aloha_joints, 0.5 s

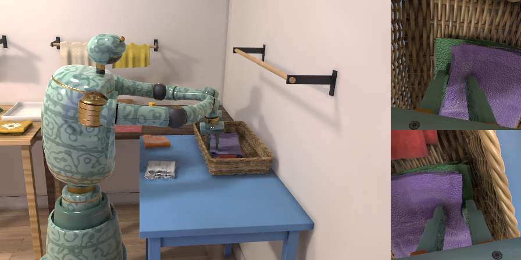R joints 96 -1 -87 54 110 -103 6, 619 9 58, 10 0 -99, -98 15 -10, 28. L joints 88 25 -71 66 105 -109 -27, 653 195 57, 11 -2 -99, 98 -15 11, 28. Torso joints 234. Base. Camera 246 -1609 715, 16 93 -33, 99 -16 4
[1.529, 0.442, -1.238, 1.144, 1.830, -1.906, -0.469, 0.26, 1.672, -0.012, -1.518, 0.945, 1.918, -1.798, 0.106, 0.25, 0.234, 0.000, 0.000, 0.000]

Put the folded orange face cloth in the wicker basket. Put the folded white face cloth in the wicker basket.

[1.572, 0.448, -1.240, 1.152, 1.910, -1.982, -0.424, 0.26, 1.710, -0.010, -1.501, 0.954, 1.994, -1.866, 0.139, 0.25, 0.235, 0.000, 0.000, 0.000]
